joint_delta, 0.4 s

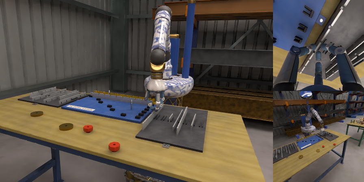R joints -13 40 -1 99 1 40 -80, 533 105 908, 0 1 -100, -1 100 1, 16, tips 0 -16 146, 14 8 146, -14 8 146. Torso joints 590. Base. Camera 1396 363 1207, -90 -38 -23, -39 92 3

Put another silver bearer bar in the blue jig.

R500516501501499483502499t500499500i500500499m501500500 B500500500
